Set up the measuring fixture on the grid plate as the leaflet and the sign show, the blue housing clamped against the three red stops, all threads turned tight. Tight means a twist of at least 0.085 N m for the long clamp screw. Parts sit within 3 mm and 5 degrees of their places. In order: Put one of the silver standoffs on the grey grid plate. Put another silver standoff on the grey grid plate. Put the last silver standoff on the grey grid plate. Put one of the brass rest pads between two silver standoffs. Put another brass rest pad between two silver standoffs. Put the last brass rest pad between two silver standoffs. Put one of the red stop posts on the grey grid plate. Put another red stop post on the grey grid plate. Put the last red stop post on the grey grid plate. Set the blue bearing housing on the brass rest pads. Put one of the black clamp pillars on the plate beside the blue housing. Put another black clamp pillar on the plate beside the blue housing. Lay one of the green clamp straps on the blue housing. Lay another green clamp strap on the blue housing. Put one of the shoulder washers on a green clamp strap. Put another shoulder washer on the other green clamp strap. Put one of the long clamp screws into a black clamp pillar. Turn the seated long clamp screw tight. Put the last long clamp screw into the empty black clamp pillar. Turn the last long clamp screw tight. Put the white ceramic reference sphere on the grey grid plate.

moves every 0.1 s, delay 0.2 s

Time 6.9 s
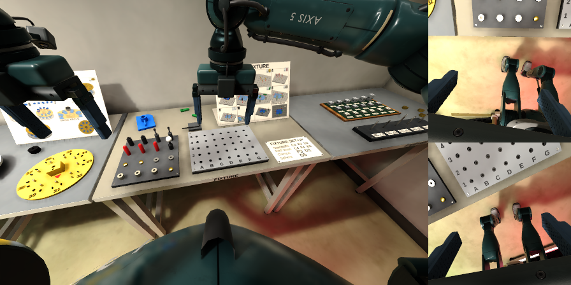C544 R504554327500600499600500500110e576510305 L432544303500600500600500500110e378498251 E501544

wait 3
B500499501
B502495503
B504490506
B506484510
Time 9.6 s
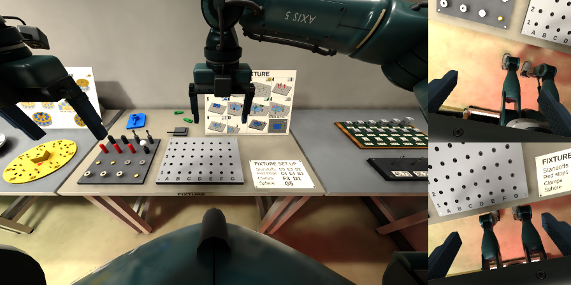C544 R503554327500600499600500501110e575510306 L431544303500600500600500501110e378498250 E500544

B551500499
B554500500
B551499500
B541499500
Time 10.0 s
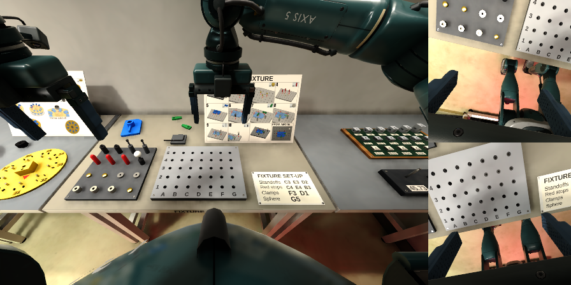C544 R503554327500600499600500501110e575510303 L431544302500600500600500501110e378498247 E500544

B526500500
hold
hold
hold
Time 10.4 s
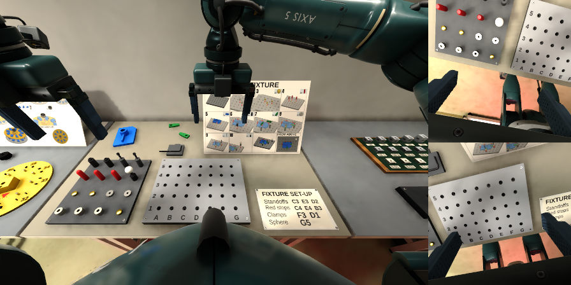C544 R503554327500600499600500501110e575510305 L431545302500600500600500501110e378498249 E500544

hold
hold
hold
hold
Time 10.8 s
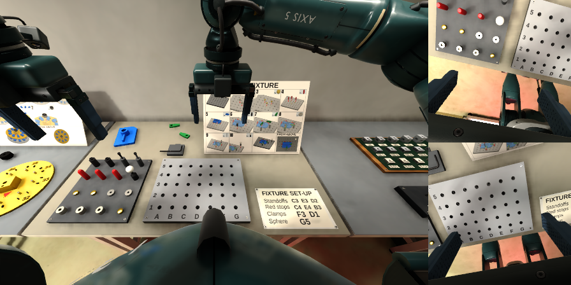C544 R503554327500600499600500501110e575510306 L431544302500600500600500501110e378498250 E500544

hold
L499500500
L497500500
L493500500501499501500e500499495
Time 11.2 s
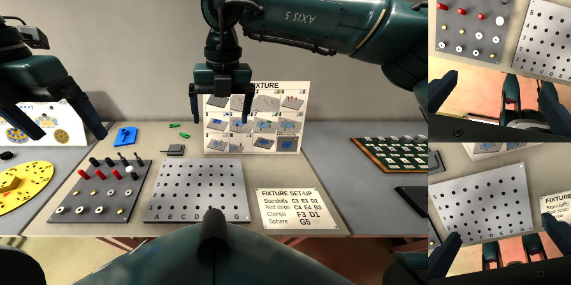C544 R503554327500600499600500501110e575510306 L431544302500600500600500501110e378498250 E500544

L490500501501498502500e499498492
L488499501501497502500e499499491
L485499500502497502500e498501489
L482500500502497502500e497501486
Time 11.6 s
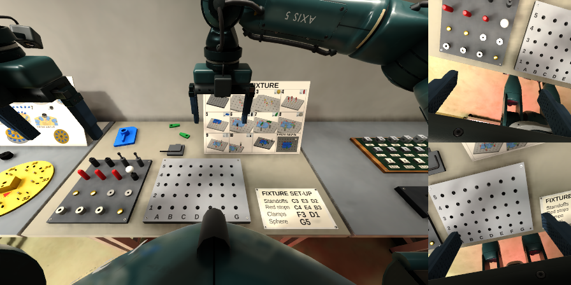C544 R503554327500600499600500501110e575510306 L428544303498600501600502503110e378498248 E500544

L479500499502496502500e497501485
L477500499502496502500e497502483
L475501498502496502500e497504482
L473502496502495502500e496506481
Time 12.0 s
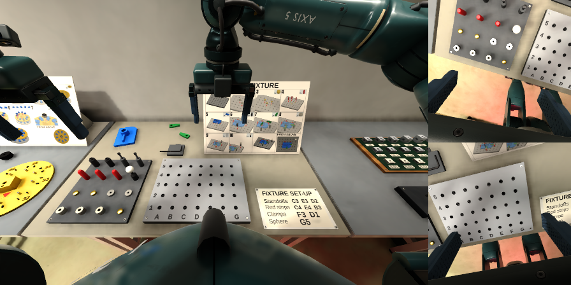C544 R503554327500600499600500501110e575510306 L420544302496600504600504508110e377498242 E500544

L471502495502495502500e496507480
L471503494501496502500e496508480
L471505493501496502500e496510480
L471507492501495501500e496511480
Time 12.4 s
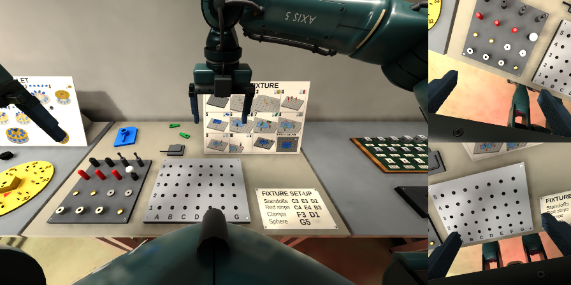C544 R503554327500600499600500501110e575510306 L408545301493600506599506515110e375501234 E500544

L472509491501496501500e496513480
L474511490500497500500e496515482
L476513490500497500500e496517484
L477514491500498499500e496518485
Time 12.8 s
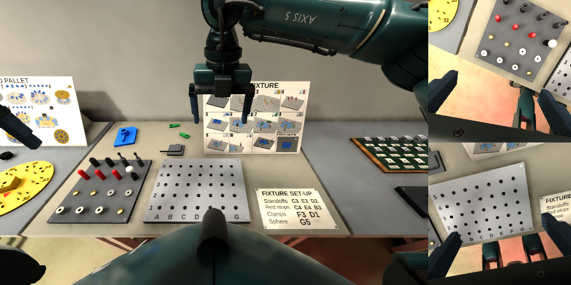C544 R503554327500600499600500501110e575510306 L396548297492599507598507521110e373506226 E500544

L479516491e496519487
L482518491499500499500e495522489
L485519492499500498500e496522492
L487520494499501498500e496523494
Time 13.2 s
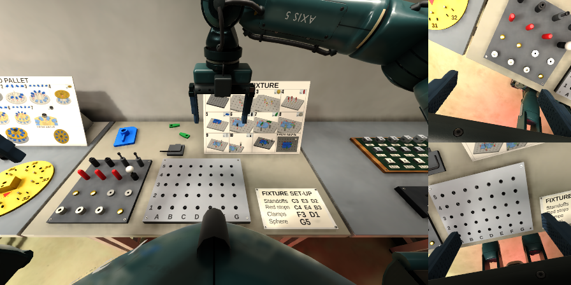C544 R503554327500600499600500501110e575510306 L387555293493600507597505523110e371514219 E500544

L490520496499502498500e496523497
L493520497498503498500e496521499
L494519498498504499500e497519501
L496519499498504499500e497518501
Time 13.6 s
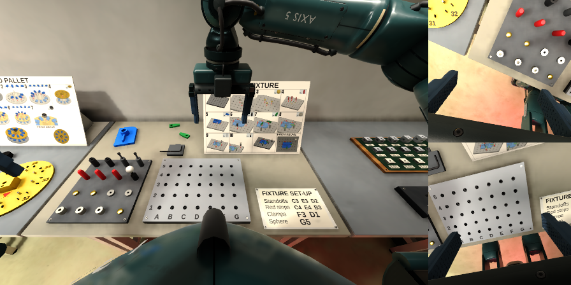C544 R503554327500600499600500501110e575510306 L382563291497600506598502521110e369524216 E500544

L498518500499504499500e497520501
L499517501499505499500e498516504
L500515502499505499500e498514505
L501514502499505499500e498513505
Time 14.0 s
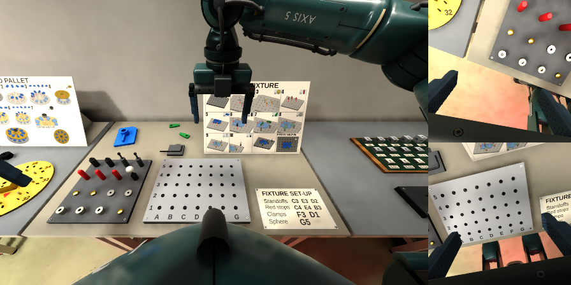C544 R503554327500600499600500501110e575510306 L380572290499600504599500515110e368532216 E500544

L501512503499505500500e498512506
Re500502501 L501511502499505500500e499510506
L501509503499504500500e500509506
L502508503499503500500e499506504
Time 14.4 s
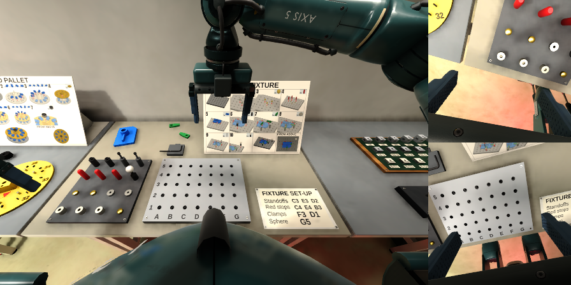C544 R503554327500600499600500501110e575510306 L381577291500600502600500507110e367537218 E500544

L502507502499503500500e500506505
L501505501500503500500e500505502
L500503501500502500500e500503502
L501503501e500503503
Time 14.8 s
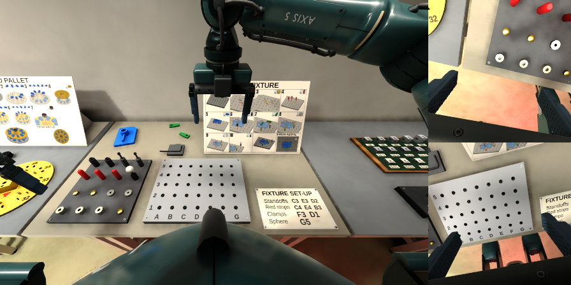C544 R503554327500600499600500501110e575511306 L381581292500600500600500502110e367541220 E500544

Le500502503
L500500500
hold
hold
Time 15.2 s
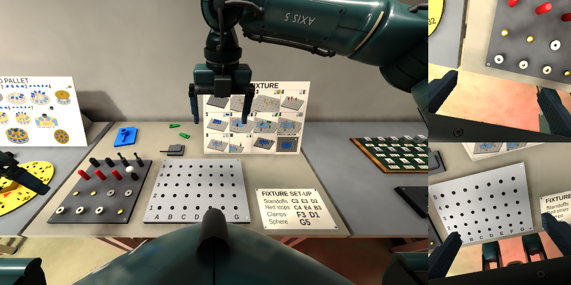C544 R503555327500600499600500501110e575511306 L382582293500600500600500501110e367543221 E500544

hold
L500511501500497501460
L500523501500494501460
L500536501500490500460
L499544501500486500460
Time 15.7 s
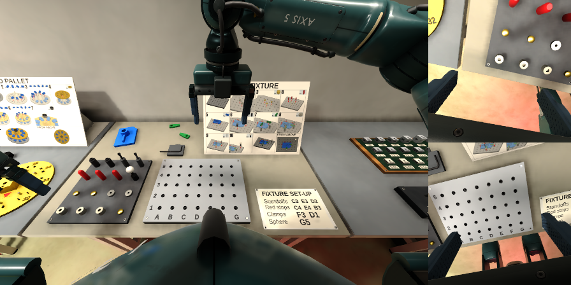C544 R503555327500600499600500501110e575511306 L381583293500600500600500503108e367542220 E500544

L499547501500486500460
L500543502500488500460
L500535501500493500464
L500527500
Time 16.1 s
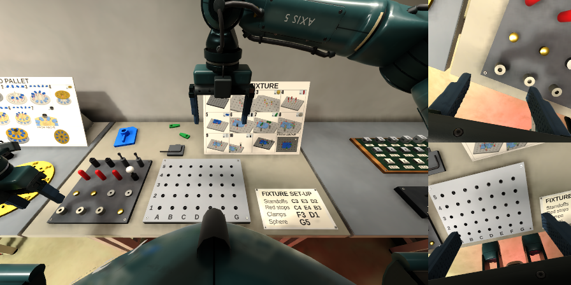C544 R503555327500600499600500501110e575511306 L381601293499600500598501520072e367541220 E500544

L500521500e500504502
L500516500e499502502
L500508501e500502501
hold
